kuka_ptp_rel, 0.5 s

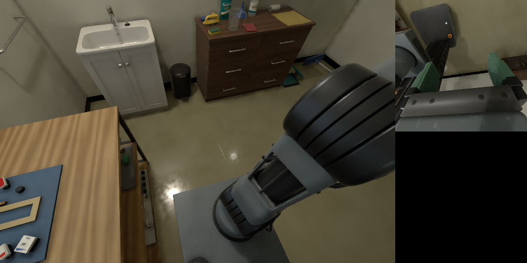R joints 76 0 103 0 77 -76, 152 -361 345, 0 0 -100, 0 -100 0, 94. Torso joints 496. Base. Camera 10 148 713, 55 -15 -82, -26 -97 0

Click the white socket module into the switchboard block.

PTP_REL {A1 0.08, A2 -0.02, A3 0.02, A4 0.02, A5 0.00, A6 -0.08}
SET_base({forward 109.0, left 0.0, turn_left 0.01})
